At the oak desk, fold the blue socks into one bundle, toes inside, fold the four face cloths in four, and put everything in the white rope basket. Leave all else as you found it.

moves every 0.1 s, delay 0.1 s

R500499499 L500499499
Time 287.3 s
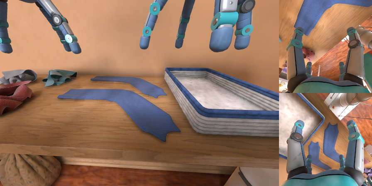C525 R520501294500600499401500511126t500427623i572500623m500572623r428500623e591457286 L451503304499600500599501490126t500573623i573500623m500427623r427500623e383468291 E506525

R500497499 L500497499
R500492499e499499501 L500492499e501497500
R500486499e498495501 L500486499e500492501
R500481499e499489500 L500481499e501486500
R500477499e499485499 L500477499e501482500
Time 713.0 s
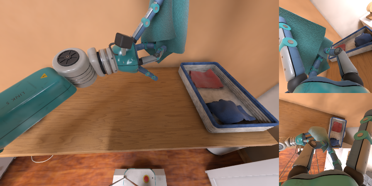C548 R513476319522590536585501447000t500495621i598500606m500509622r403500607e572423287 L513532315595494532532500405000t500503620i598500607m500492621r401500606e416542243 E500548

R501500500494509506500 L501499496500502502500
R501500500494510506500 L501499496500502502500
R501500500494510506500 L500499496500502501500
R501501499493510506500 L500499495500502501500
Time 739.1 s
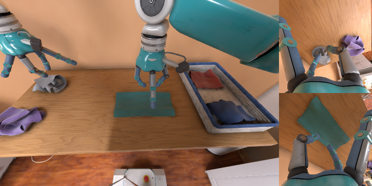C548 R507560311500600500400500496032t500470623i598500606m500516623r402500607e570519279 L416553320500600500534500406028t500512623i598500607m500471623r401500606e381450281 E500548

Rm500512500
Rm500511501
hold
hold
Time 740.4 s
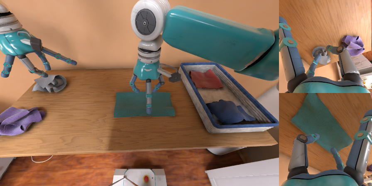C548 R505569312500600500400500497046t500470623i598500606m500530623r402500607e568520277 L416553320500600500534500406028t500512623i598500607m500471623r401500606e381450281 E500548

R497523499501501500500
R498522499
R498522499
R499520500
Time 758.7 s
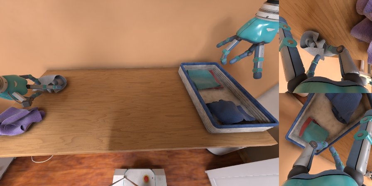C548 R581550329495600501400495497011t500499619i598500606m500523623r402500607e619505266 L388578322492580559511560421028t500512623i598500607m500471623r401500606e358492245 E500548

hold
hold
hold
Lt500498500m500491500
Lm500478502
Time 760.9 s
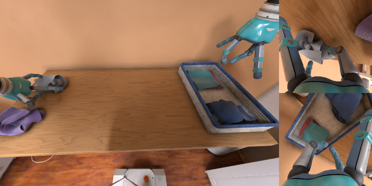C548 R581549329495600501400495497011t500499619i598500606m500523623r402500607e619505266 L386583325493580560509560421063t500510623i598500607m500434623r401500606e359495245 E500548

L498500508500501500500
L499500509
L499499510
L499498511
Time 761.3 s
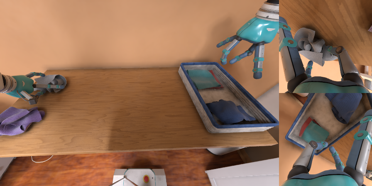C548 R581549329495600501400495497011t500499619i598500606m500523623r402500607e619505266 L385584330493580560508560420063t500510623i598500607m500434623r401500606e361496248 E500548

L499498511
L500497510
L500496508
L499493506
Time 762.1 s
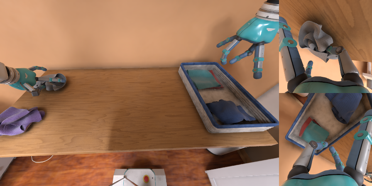C548 R581549329495600501400495497011t500499619i598500606m500523623r402500607e619505266 L384580336493580560508560420063t500510623i598500607m500434623r401500606e362494253 E500548

L501492500
hold
L500498499
hold
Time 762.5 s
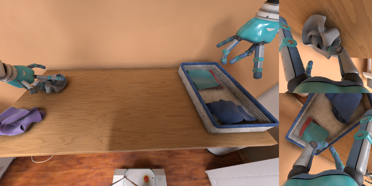C548 R581549329495600501400495497011t500499619i598500606m500523623r402500607e619505266 L385578336493580560508560421063t500510623i598500607m500434623r401500606e362493253 E500548

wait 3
Lt500488494m500512501
Lm500522503
Lm500519503
Lm500521501
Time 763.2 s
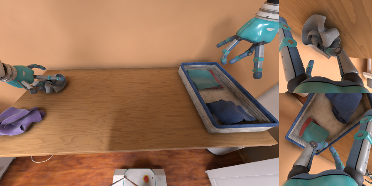C548 R581549329495600501400495497011t500499619i598500606m500523623r402500607e619505266 L385578336493580560508560421046t500502619i598500607m500443625r401500606e362493253 E500548

Lm500520499
Lm500520498
Lm500517498
Lm500515498
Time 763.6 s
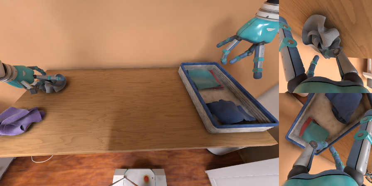C548 R581549329495600501400495497011t500499619i598500606m500523623r402500607e619505266 L385578336493580560508560421019t500498617i598500607m500466625r401500606e362493253 E500548

Lm500515498
Lm500514497
Lm500514496
Lm500515495
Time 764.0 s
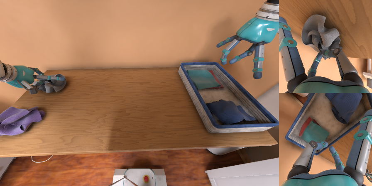C548 R581549329495600501400495497011t500499619i598500606m500523623r402500607e619505266 L385578336493580560508560421002t500498617i598500607m500483623r401500606e362493253 E500548

Lm500515494
Lm500515494
Lm500515493
Lm500514493
R500498499499501500500 L500497499
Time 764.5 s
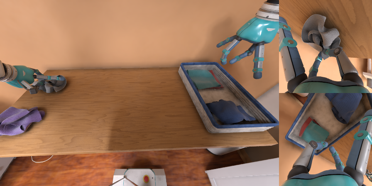C548 R581549329495600501400495497011t500499619i598500606m500523623r402500607e619505266 L385578336493580560508560421000t500500619i598500607m500489624r401500606e362493253 E500548

R499497499499503502500 L500495499
R498496498499505504500 L500491500499501500500
R498495497498507505500 L501488500497501500500
R497495497497510507500 L501485499497501500500
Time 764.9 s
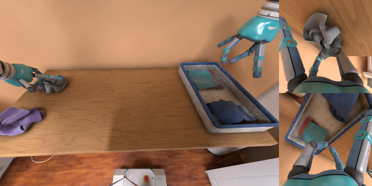C548 R580548328490600499401491505011t500499619i598500606m500523623r402500607e619506266 L385575336494581558508558419000t500500619i598500607m500489624r401500606e361490253 E500548

R496494497497512508500 L501482499497501500500
R496493496497512509500 L503480499496501499500
R496492496497512509500 L503479499496501499500
R495493496497513509500 L504479499496501500500
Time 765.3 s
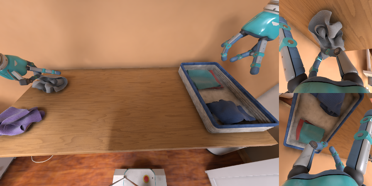C548 R578546327479598497404480521011t500499619i598500606m500523623r402500607e619507265 L386569336495584554507555416000t500500619i598500607m500489624r401500606e360485254 E500548

R494494496497513509500 L504479498496501500500
R494494496497512509500 L505479498496501500500
R494494496497512509500 L505478499497501500500
R494494496496513509500 L506478498496501499500
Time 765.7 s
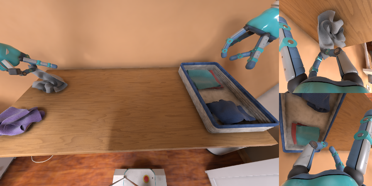C548 R575544326465594498414469540011t500499619i598500606m500523623r402500607e619510262 L388560335496587549506550413000t500500619i598500607m500489624r401500606e359478255 E500548

R494494496495512510500 L506477498496501499500
R494494496494510510500 L508476498496501500500
R494495496493509510500 L510476497495501500500
R493496496492509510500 L512475496495501500500
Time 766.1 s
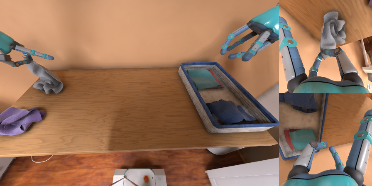C548 R572542325452588498427462557011t500499619i598500606m500523623r402500607e619513259 L391551335497590544505544410000t500500619i598500607m500489624r401500606e359472256 E500548

R492495496492508510500 L515474496496501500500
R491495496492508510500 L518473495495501500500
R491496496492509510500 L520473494495501500500
R491495496492509510500 L522473494495501500500
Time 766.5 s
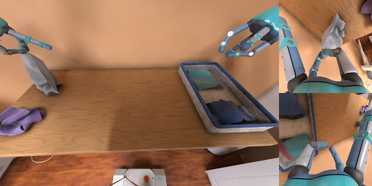C548 R568540323439579494442459570011t500499619i598500606m500523623r402500607e617516258 L398540333498593537504537407000t500500619i598500607m500489624r401500606e359467257 E500548

R491495496492509510500 L523473493495501500500
R491496496492509510500 L524473492495502500500
R491497495492509510500 L525474492495502500500
R491496496492509510500 L525474493495501500500
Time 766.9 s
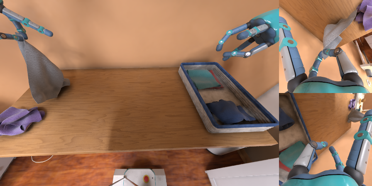C548 R564538322427568495458461582011t500499619i598500606m500523623r402500607e615519256 L408529330499595530502530405000t500500619i598500607m500489624r401500606e362463261 E500548

R490496496492508510500 L525476493496501500500
R490496496492508510500 L526477493496501499500
R489497496492509510500 L525478493495501499500
R489497495492508509500 L525479493495501500500
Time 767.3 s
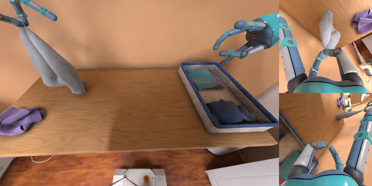C548 R559537320417555497475467591011t500499619i598500606m500523623r402500607e613524253 L420519327500597524501524403000t500500619i598500607m500489624r401500606e365460266 E500548

R490496496494505508500 L524481493496501500500
R490497497495503508500 L524482493497500500500
R490497497495502507500 L524483494497500500500
R489497496495501507500 L525483493497500500500
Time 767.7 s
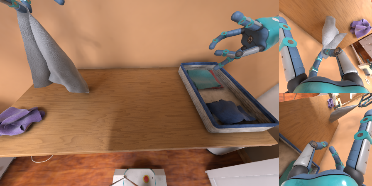C548 R555536319411545499486474595011t500499619i598500606m500523623r402500607e610527250 L430511324500598518500518402000t500500619i598500607m500489624r401500606e371457272 E500548

R489497497495501507500 L526483493497500500500
R489497497495501507500 L527483493497500500500e518490515
R489497496495501507500 L527483493497500500500
R489497496496502507500 L527484493497500500500
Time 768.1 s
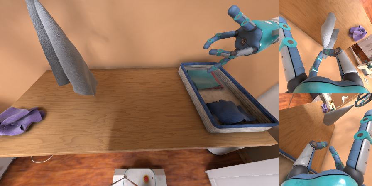C548 R550535318406535497490480598011t500499619i598500606m500523623r402500607e607530249 L442504322500599514500514401000t500500619i598500607m500489624r401500606e378454279 E500548

R488497497496502507500 L527485493497500500500
R488497497495501507500 L528486493497500500500
R488498497495501507500 L529486493497500500500
R488498497495501507500 L529486493497500500500
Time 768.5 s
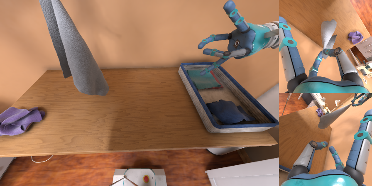C548 R542535317403524497493486599011t500499619i598500606m500523623r402500607e601534248 L452500318500600509501509400000t500500619i598500607m500489624r401500606e385453284 E500548

R488498497495502507500 L529487493497500500500
R488498497495502507500 L530487492497500500500
R488497497495501507500 L531488492497500500500
R488498497496501506500 L529489493497500500500
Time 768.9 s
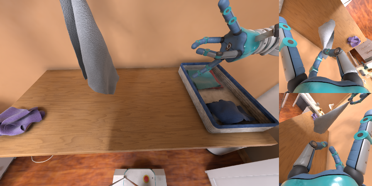C548 R537534316401514498497494600011t500499619i598500606m500523623r402500607e597537246 L465494315500600504501504400000t500500619i598500607m500489624r401500606e396450290 E500548

R489499497496501506500 L527491493497500500500
R491498497497501505500 L523493494
R493498498497501504500 L517494495499500500500
R495498498498501503500 L511496496
